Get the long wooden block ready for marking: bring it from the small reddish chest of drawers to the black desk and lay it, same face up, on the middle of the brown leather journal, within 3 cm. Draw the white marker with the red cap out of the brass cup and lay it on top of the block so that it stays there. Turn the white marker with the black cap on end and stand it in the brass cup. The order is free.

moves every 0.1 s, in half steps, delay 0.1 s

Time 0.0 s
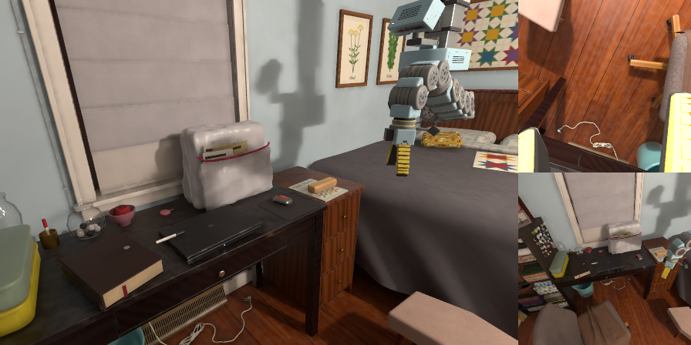C519 R607572454496600497481497402092e654517489

hold
B495500500
B482500500
B467500500
B456499500
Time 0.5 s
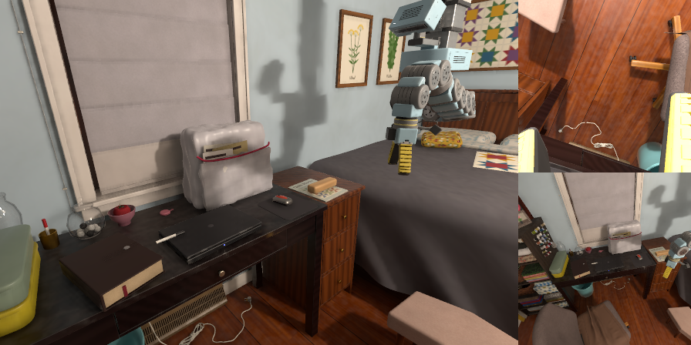C519 R611572457496600497481497402092e657517491

B454499500
B460500500
B473500500
hold
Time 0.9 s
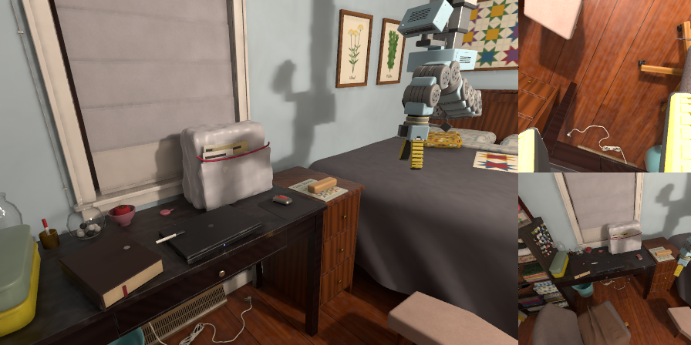C519 R626572469496600497481497402092e672517503

hold
R495498496 B500500500
R483506493494504502500
R466512487489510505500
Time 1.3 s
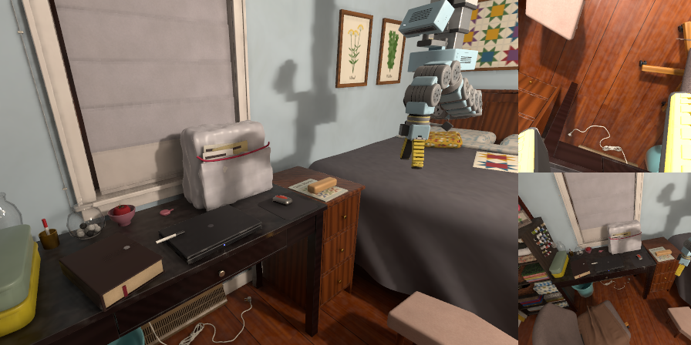C519 R626572469496600497481496402092e674517505

R444514481483516507500
R429518477479520508500
R418524482475524510500
R416528486474526511500
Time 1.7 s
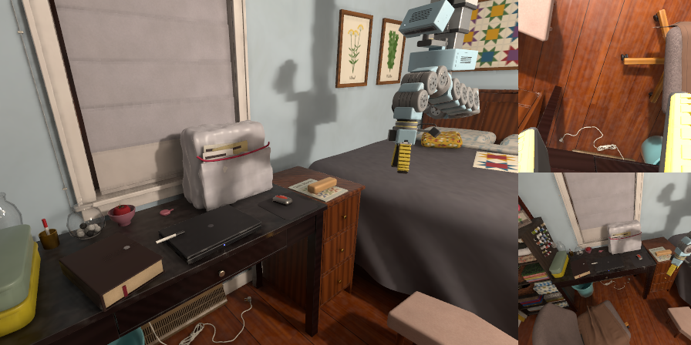C519 R613577465490599486469483406092e667517507

R418532495473528510500
R426530504473528510500
R447520509479522508500
R467514509484514504500
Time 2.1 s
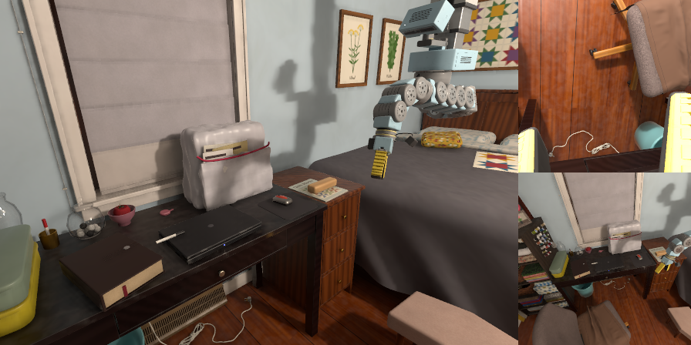C519 R597583464480594471452465419092e659520512

R473508507488510504500
R478512511491510504500
R477510506490510503500e444614560
R478518511488512501500e439604569
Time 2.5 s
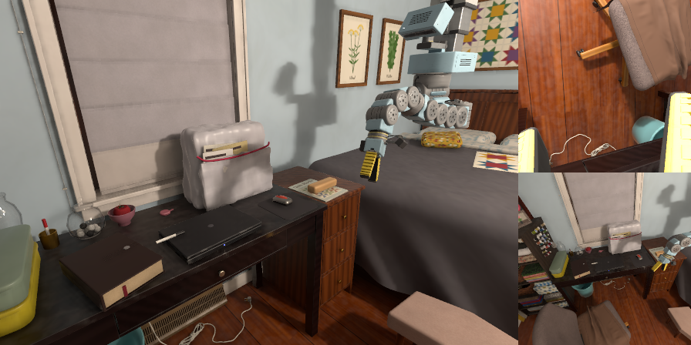C519 R591583466475591466446458427092e654537518

R478536518486512501500e432610583
R484550529486514498500e437604590
R479542530483516497500e442586591
R478538538482518496500e446572596
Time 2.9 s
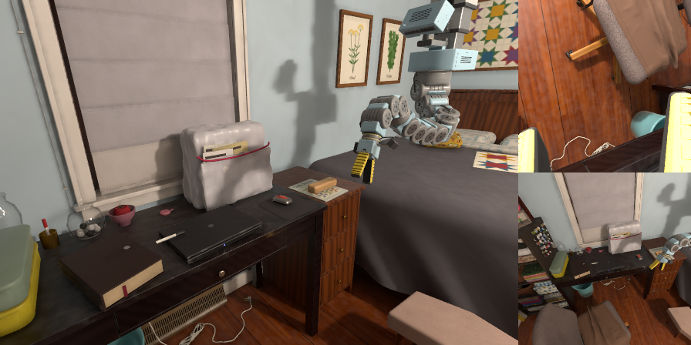C519 R585588470471587461439452437092e643553532

R477530546480520497500e450558598
R474528553479522495500e456550603
R476530569478526494500e457548615
R480530581477528492500e462544626
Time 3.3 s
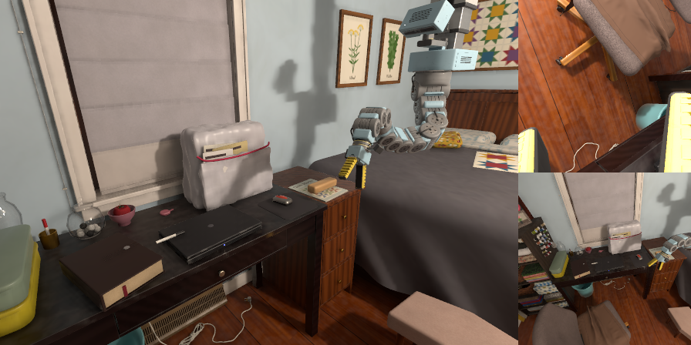C519 R580594482465582455428446457092e634564554

R484534595479530491500e470540630
R489534601479530488500e480536633
R496534604481528487500e487532630
R500534603481526487500e500530620
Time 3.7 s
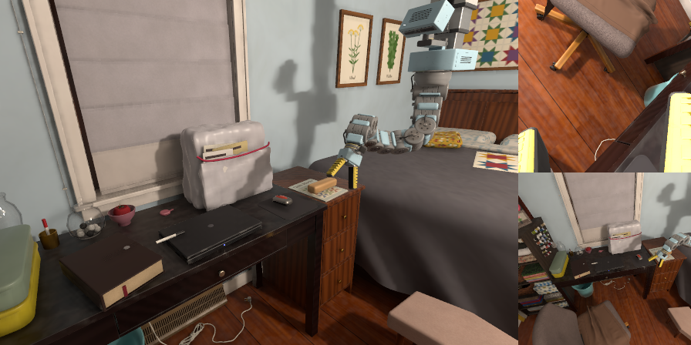C519 R578601501460578452418446480092e630570575

R503530594483524487500e508526610
R505530590486522488500
R505524585487520489500
R509528585490520490500
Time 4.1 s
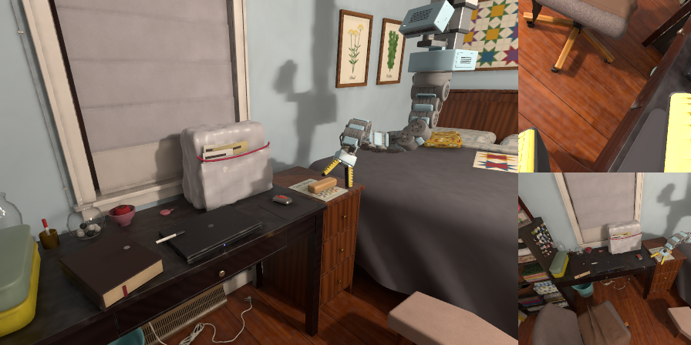C519 R580608524456576451412452504092e633576604

R509528585489520488500e522548568
R509526592488522487500e527552572
R511526601488524487500e537530582
R514530601489522488500e544522582
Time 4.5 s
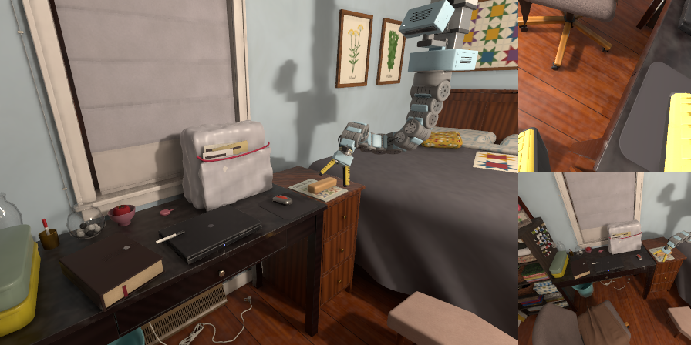C519 R582613541455576453411459520092e637583616

R514530598489522488500e546540568
R515526600488522487500e547544562
R516524602488522487500
R515526607491524487500
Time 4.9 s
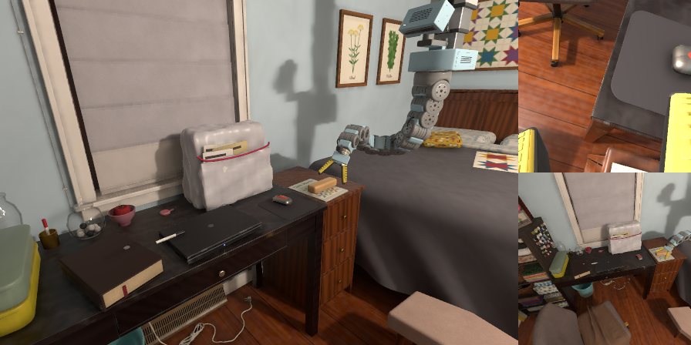C519 R586619563453576454413470539092e648590633

R518526608491526487500
R520524606488526487500
R520524606487524489500
R520522604489524491500
